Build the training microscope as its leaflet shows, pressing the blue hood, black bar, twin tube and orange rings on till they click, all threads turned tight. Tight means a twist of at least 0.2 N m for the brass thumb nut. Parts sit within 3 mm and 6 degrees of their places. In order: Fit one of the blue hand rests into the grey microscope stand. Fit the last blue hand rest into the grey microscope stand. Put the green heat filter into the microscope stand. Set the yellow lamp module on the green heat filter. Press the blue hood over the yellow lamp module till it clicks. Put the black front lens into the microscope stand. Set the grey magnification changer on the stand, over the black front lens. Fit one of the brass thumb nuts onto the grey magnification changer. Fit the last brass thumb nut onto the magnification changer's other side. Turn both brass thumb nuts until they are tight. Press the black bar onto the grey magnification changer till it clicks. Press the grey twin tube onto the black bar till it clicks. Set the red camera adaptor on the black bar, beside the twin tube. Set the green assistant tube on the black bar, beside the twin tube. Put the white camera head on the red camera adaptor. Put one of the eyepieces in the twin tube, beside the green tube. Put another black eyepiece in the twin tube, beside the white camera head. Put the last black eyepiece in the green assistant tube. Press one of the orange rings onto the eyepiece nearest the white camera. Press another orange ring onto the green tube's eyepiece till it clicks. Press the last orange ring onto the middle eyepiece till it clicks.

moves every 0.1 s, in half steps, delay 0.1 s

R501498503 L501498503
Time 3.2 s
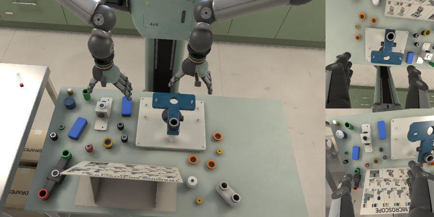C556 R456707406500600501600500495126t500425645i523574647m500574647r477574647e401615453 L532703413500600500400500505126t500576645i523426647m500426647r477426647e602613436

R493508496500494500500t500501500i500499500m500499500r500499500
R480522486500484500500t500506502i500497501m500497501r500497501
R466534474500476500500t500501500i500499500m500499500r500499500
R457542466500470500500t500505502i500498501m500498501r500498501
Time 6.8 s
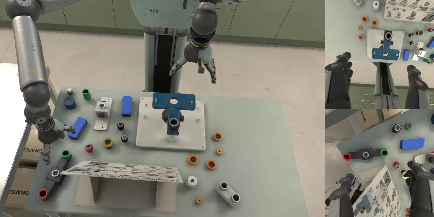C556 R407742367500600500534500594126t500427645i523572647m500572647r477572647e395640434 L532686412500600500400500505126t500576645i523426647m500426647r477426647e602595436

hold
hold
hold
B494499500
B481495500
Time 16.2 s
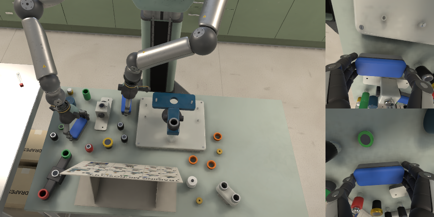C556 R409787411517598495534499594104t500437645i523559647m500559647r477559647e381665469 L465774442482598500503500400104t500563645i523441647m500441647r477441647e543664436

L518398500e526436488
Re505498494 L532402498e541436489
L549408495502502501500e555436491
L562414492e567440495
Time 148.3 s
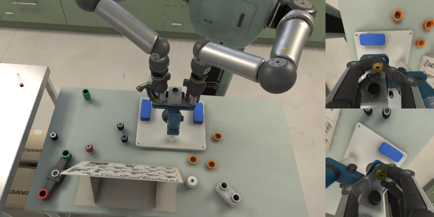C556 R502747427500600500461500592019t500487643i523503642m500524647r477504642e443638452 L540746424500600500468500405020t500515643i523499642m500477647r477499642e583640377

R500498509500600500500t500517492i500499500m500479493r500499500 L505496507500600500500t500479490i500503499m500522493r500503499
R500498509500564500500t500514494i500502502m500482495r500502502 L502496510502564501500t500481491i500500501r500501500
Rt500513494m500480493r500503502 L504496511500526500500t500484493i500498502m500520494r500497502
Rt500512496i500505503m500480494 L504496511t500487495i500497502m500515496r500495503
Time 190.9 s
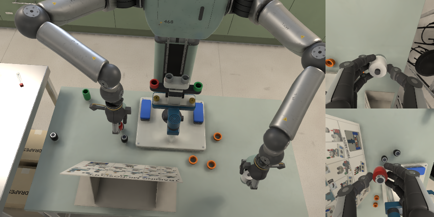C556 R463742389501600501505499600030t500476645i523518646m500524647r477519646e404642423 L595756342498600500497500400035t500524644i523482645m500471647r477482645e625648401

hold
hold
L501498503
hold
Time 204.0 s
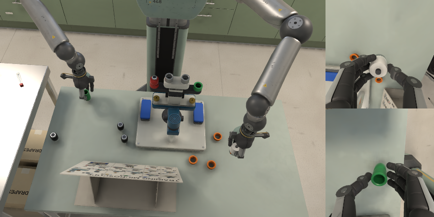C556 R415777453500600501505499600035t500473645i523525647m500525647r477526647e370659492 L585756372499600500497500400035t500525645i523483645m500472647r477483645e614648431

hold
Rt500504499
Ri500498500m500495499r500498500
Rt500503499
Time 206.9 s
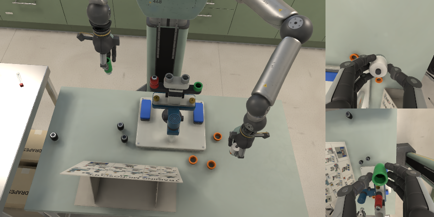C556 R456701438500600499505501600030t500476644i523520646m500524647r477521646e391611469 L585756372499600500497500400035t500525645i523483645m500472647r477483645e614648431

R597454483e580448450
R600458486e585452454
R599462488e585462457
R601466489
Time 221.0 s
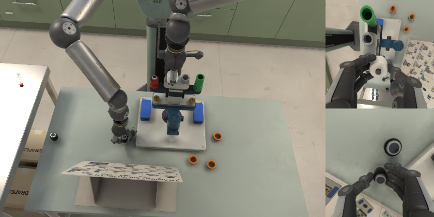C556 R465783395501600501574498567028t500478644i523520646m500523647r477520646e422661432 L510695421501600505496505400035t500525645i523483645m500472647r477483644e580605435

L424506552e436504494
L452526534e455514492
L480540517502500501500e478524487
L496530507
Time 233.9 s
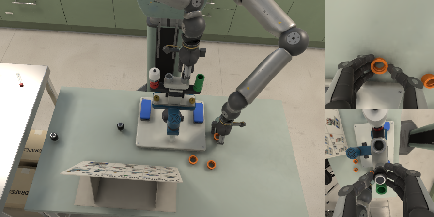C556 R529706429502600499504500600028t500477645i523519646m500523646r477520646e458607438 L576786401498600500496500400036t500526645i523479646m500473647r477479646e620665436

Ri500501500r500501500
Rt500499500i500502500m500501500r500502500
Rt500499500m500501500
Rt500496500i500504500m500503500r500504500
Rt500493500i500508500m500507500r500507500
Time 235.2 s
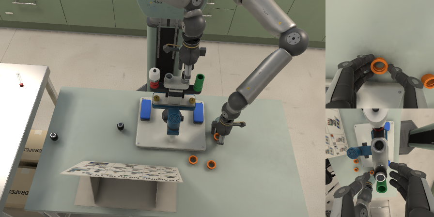C556 R529700428502600499504501600046t500468645i523531647m500531647r477531647e457603440 L576787401498600500496500400036t500526645i523479646m500473647r477479646e620665436

R461430494500488500500i500502500r500502500
R433450487500484500500e439468526
R407476481499484502500
R397498479499482502500
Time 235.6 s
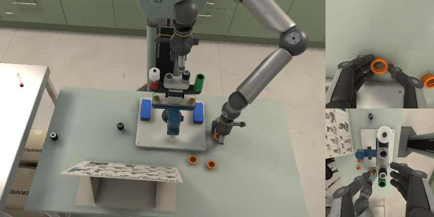C556 R515690425501600499493501600049t500466645i523533647m500532647r477533647e443597446 L576786401498600500496500400036t500526645i523479646m500473647r477479646e620665435

R397510479500482500500
R395520478500482500500
R397526479501482503500e430514517
R401530479501484503500e438514519
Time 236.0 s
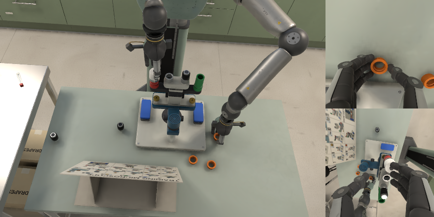C556 R492694420502600500479501598049t500465645i523533647m500532647r477533647e425599450 L575786401498600500496500400036t500526645i523479646m500473647r477479646e620665436

R401532479499484502500
R403536480499482502500
R401538479499482502500
R401540479499482502500
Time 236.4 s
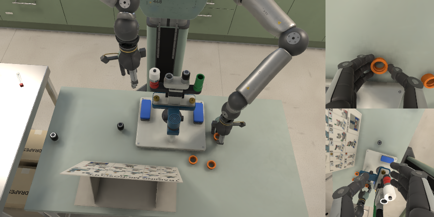C556 R471702415501600500466501594049t500465645i523533647m500532647r477533647e410605454 L576786401498600500496500400036t500526645i523479646m500473647r477479646e620665436

R405542480499482502500e451528518
R409544482499484502500e458526517
R408544479499484502500e454542513
R409546480499482502500e450554511
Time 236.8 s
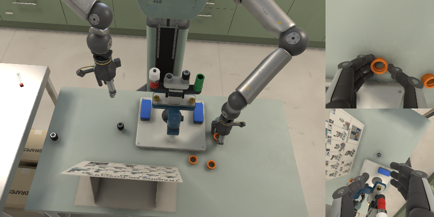C556 R450712411501600500454500589049t500465645i523533647m500532647r477533647e398613459 L575786401498600500496500400036t500526645i523479646m500473647r477479646e620665436

R409550480499482502500e458546513
R409552480500482500500e463546513
R411552481499482502500e466552510
R415554483499482502500e469554509
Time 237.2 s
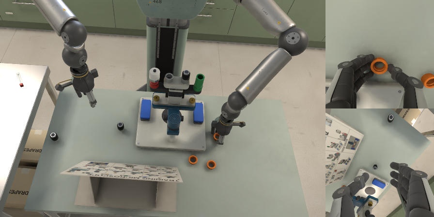C556 R430724406501600500442500581049t500465645i523533647m500532647r477533647e389624463 L575786401498600500496500400036t500526645i523479646m500473647r477479646e620665436

R415556483499482502500e474552507
R416560481497482501500e479552506
R418562482497484501500e486550502
R419564483499484502500e490550497
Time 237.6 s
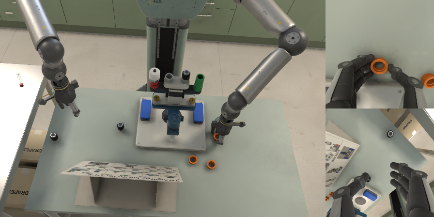C556 R411737402501600500432500573049t500465645i523533647m500533647r477533647e384635465 L575786401498600500496500400036t500526645i523479646m500473647r477479646e620665436

R424564483499482502500e495552493
R426570484499482502500e499558488
R431574486499482502500
R440580486497482501500
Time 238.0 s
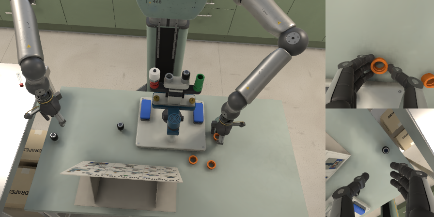C556 R394753398500600501422500563049t500465645i523533647m500533647r477533647e383647463 L575786401498600500496500400036t500526645i523479646m500473647r477479646e620665436

R450584489497484501500e513554478
R470576494499488502500
R487566498500490500500
R498536499
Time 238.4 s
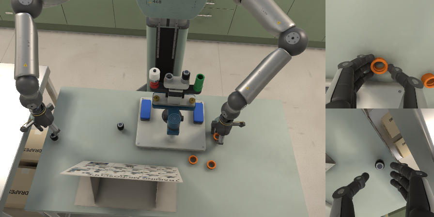C556 R386771396500600501416500555050t500465645i523533647m500533647r477533647e386656458 L575786401498600500496500400036t500526645i523479646m500473647r477479646e620665436

R501512503
hold
hold
R502496501
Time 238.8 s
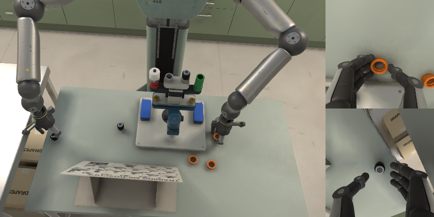C556 R386773397500600501416500554050t500465645i523533647m500533647r477533647e387657458 L575786401498600500496500400036t500526645i523479646m500473647r477479646e620665436

hold
hold
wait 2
R504496502
hold
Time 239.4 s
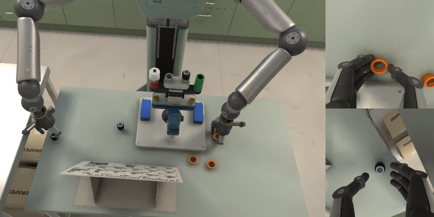C556 R386772396500600500416500554050t500465645i523533647m500533647r477533647e387657458 L575786401498600500496500400036t500526645i523479646m500473647r477479646e620665436

hold
hold
R502516501499498502500
R503532499
R502536501
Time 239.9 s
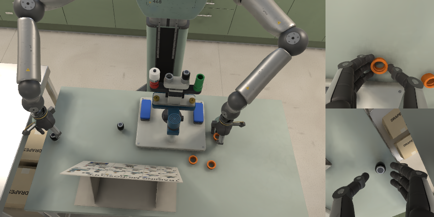C556 R386775396500600500416500554050t500465645i523533647m500533647r477533647e388659457 L575786401498600500496500400036t500526645i523479646m500473647r477479646e620665436

R504532502
R503526504
R501518503
R501508503
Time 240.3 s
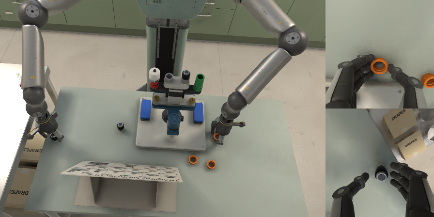C556 R386782396500600500416500554050t500465645i523533647m500533647r477533647e390663455 L575786401498600500496500400036t500526645i523479646m500473647r477479646e620665436

hold
R502498501
Rt500502500i500498500m500498500r500498500
Rt500505500i500495500m500495500r500495500
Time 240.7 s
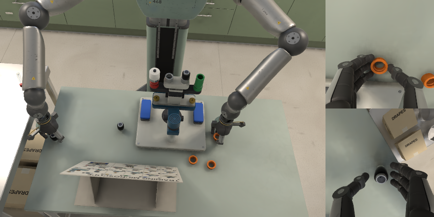C556 R386783396500600500416500554049t500465645i523533647m500532647r477533647e390664455 L575786401498600500496500400036t500526645i523479646m500473647r477479646e620665436

Rt500508500i500492500m500492500r500491500
Rt500511500i500490500m500490500r500489500
Rt500501500i500499500m500499500r500499500
Rt500505499i500498500m500497500r500498500
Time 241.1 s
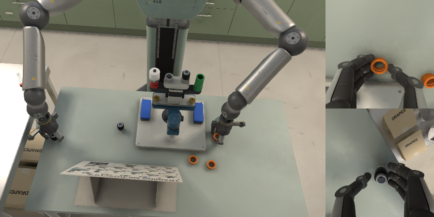C556 R387783396500600500416500554033t500474645i523524647m500524647r477523647e390664455 L575786401498600500496500400036t500526645i523479646m500473647r477479646e620665436

Rt500506498i500497499m500496499r500497499
Rm500496499
Rt500504499
Ri500498500m500497499
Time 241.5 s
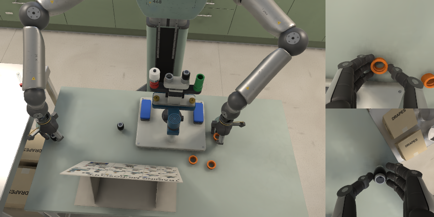C556 R387783396500600500416500554029t500477644i523522646m500523646r477521646e390664455 L575786401498600500496500400036t500526645i523479646m500473647r477479646e620665436

Rm500496499
hold
hold
R503468504500504500500r500499500
R509436504500506500500
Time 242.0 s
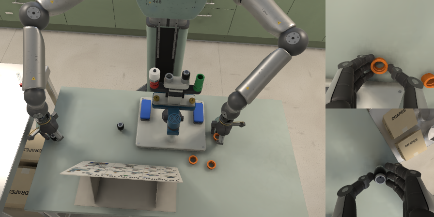C556 R387781396500600500416500555028t500477644i523520646m500523646r477520646e389662456 L575786401498600500496500400036t500526645i523479646m500473647r477479646e620665436

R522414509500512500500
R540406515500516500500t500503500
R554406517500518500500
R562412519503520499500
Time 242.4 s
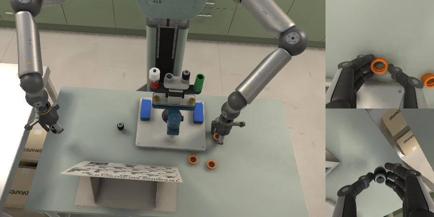C556 R394761398500600499423500563028t500477644i523520646m500523646r477520646e383653462 L575786401498600500496500400036t500526645i523479646m500473647r477479646e620665436

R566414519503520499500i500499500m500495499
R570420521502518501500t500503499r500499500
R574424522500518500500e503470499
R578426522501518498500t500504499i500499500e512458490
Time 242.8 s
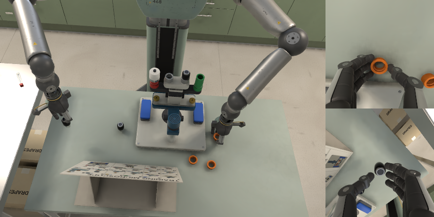C556 R409743402499600500433500574023t500479644i523520646m500520646r477519646e382646465 L575786401498600500496500400036t500526645i523479646m500473647r477479646e620665436

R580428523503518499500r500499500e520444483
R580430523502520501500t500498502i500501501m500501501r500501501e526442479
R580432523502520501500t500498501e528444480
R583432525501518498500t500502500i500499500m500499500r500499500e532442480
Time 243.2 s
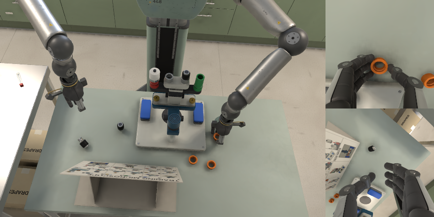C556 R427728407499600500444499583023t500480644i523520647m500520646r477520646e386633462 L575786401498600500496500400036t500526645i523479646m500473647r477479646e620665436

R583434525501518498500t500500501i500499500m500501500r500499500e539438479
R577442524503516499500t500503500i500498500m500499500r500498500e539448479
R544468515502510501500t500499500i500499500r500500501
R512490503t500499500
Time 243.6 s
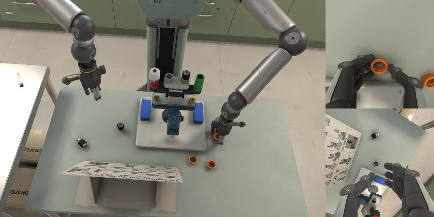C556 R442717411498600501454499589021t500481645i523519646m500519646r477519647e392623459 L576786401498600500496500400036t500526645i523479646m500473647r477479646e620665436

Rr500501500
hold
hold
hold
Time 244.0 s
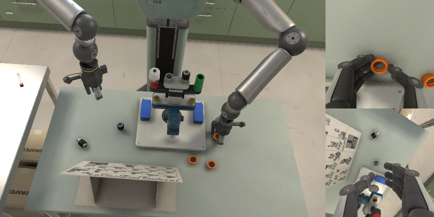C556 R442717410499600501454498589021t500480645i523519646m500519646r477519647e392623459 L575786401498600500496500400036t500526645i523479646m500473647r477479646e620665436

R499502502500510500500t500496500i500504500m500503500r500503500
R496508498500522500500t500493500i500507500m500507500r500506500
R493512496500530500500t500490500i500510500m500510500r500509500
R491514496498534499500t500489500i500510500m500511500r500510500
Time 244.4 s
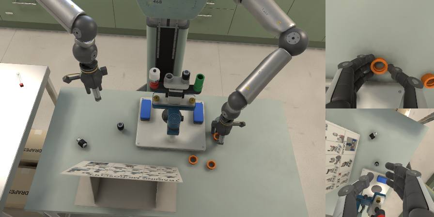C556 R441718410499600501467498594033t500474645i523525647m500525646r477525647e392624459 L575786401498600500496500400036t500526645i523479646m500473647r477479646e620665436

R493516496497536501500
R493516496499536502500i500504500m500504500
R494516495500536500500
R494514495498536499500
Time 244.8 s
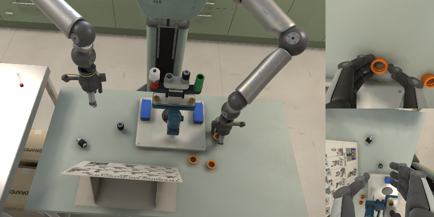C556 R439722408499600501495499600048t500467645i523531647m500532646r477532647e392628458 L575786401498600500496500400036t500526645i523479646m500473647r477479646e620665436

R493514496498536499500
R492516498500536500500e504506493
R493514496500536500500
R494514495499536502500
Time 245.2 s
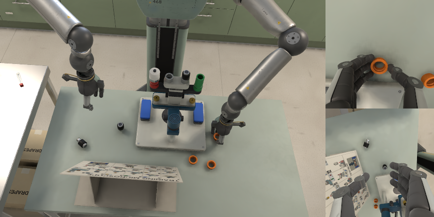C556 R437726407499600501523499597048t500466645i523532647m500532646r477532647e391629457 L575786401498600500496500400036t500526645i523479646m500473647r477479646e620665436

R493516496497536501500
R493516496498536499500
R491514496500536500500
R493514496500536500500
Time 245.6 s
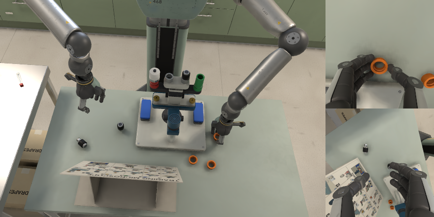C556 R436730406499600501549500587048t500466645i523532647m500532646r477532647e391633457 L575786401498600500496500400036t500526645i523479646m500473647r477479646e620665436

R494514495498536499500
R494514495498536499500
R493516496500536500500
R493516496500536500500e506506492
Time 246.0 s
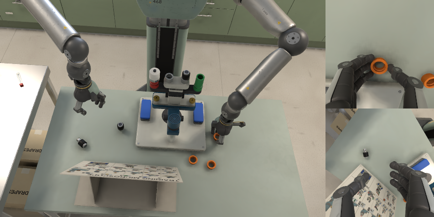C556 R434733404499600501571500570048t500466645i523532647m500532646r477532647e390636456 L575786401498600500496500400036t500526645i523479646m500473647r477479646e620665436

R493516496500536500500
R494512495497536501500
R493514496497536501500
R493514496500536500500
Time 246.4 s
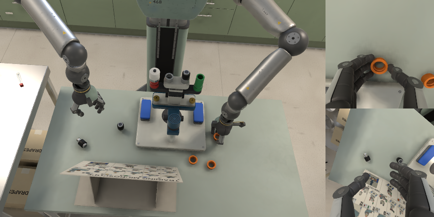C556 R432737403499600500588501548048t500466645i523532647m500532646r477532647e390638456 L575786401498600500496500400036t500526645i523479646m500473647r477479646e620665436

R493516496500536500500
R493516496498536499500
R493516496498536499500
R493514496500536500500
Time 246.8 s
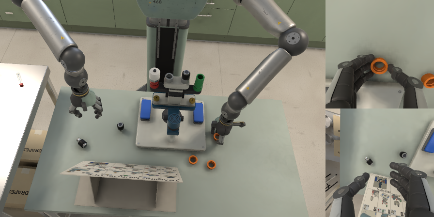C556 R431741401499600501598501521048t500466645i523532647m500532646r477532647e390641455 L575786401498600500496500400036t500526645i523479646m500473647r477479646e620665436

R495514496500536500500
R495516496498536499500
R493516496498536499500e505508494
R491514496500536500500
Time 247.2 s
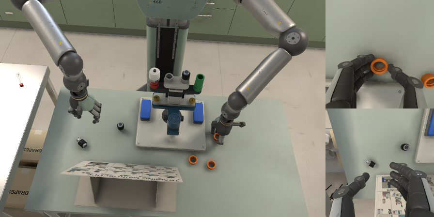C556 R429745400500600501600500493048t500466645i523532647m500532646r477532647e390643455 L575786401498600500496500400036t500526645i523479646m500473647r477479646e620665436

R493512496499536502500
R495514497500536500500
R494516495498536499500
R493516496498536499500
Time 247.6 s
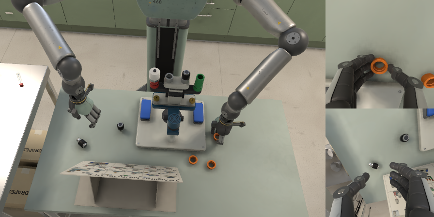C556 R428748399499600501594501466048t500466645i523532647m500532646r477532647e390646454 L575786401498600500496500400036t500526645i523479646m500473647r477479646e620665436

R493514496500536500500
R493514496500536500500
R495516496500536500500
R493516496498536499500
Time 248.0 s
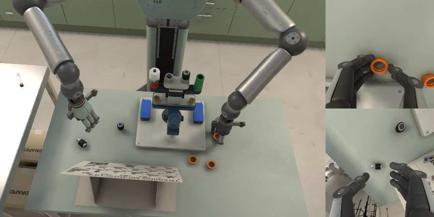C556 R426752397500600501581501441048t500466645i523532647m500532646r477532647e391649454 L575786401498600500496500400036t500526645i523479646m500473647r477479646e620665436

R494514495497536501500
R493514496499536502500e509508491
R495516497500536500500e509508491
R495516497498536499500
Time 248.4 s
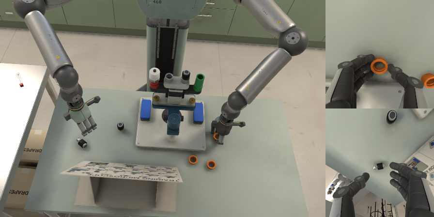C556 R424756396499600501561501421048t500466645i523532647m500532646r477532647e391652453 L575786401498600500496500400036t500526645i523479646m500473647r477479646e620665436

R493514496498536499500
R493514496500536500500
R493514496500536500500
R494516495500536500500
